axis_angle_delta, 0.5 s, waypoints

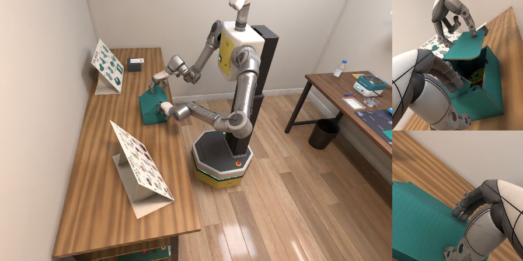R 551 -24 166, 12 1 -99, 99 3 12, 53, tips 13 16 134, 26 85 135, 7 86 135, -11 43 71. L 536 153 112, 23 -39 -89, -36 82 -44, 46, tips 14 -20 134, 25 -81 135, 7 -82 136, -11 -43 71. Base. Camera 654 1252 1022, -21 -69 -69, -97 24 6

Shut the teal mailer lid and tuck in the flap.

right position: 0.0 0.0 0.0; rotation: 0.73 0.69 0.04 0.1; gripper: 5.3; thumb: 0.0 0.0 0.0; index: 0.0 0.0 -0.1; middle: 0.0 0.0 0.0; ring: 0.1 0.0 0.0
left position: -0.5 -1.1 -3.1; rotation: 0.55 0.16 -0.82 5.3; gripper: 4.5; thumb: 0.0 0.0 0.0; index: 0.0 0.0 0.0; ring: 0.0 0.0 0.0
base: 0.0 0.0 0.0
